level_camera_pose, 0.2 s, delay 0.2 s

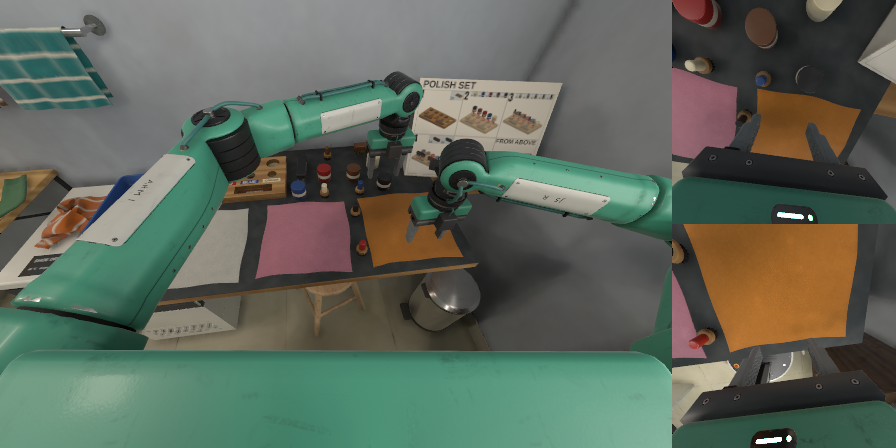R 219 455 319, 0 100 0, 99 0 15, 67. L 136 418 513, -1 100 0, 99 1 15, 67. Base. Head 0 52. Camera 1388, 0 79 61, 100 0 0
R555614330500600500599500515067 L534605378499600500599501515067 B500500500 E500500

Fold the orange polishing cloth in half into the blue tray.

R555620330500600500599500515061 L543616380499600500599501515061
